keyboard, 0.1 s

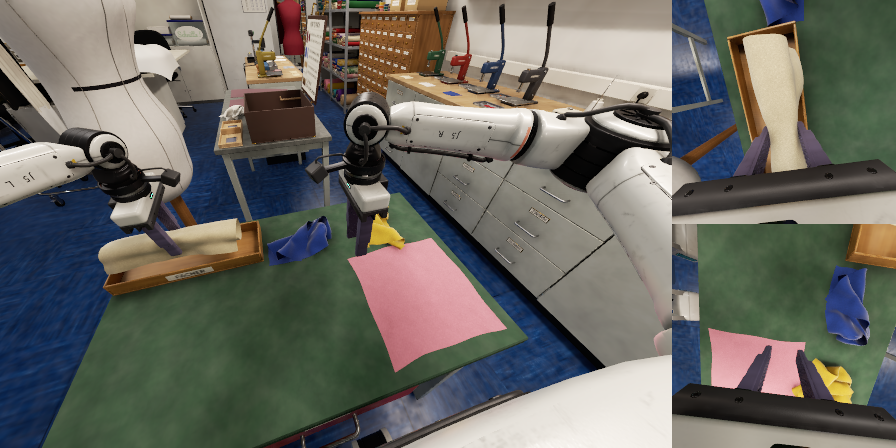R 46 369 339, 0 100 0, -29 0 96, 45. L -402 418 382, -3 99 11, 28 12 -95, 47. Base. Head -17 43. Camera 1298, 0 68 73, 100 0 0

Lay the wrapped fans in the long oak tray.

L> a2 f4 w7 x9
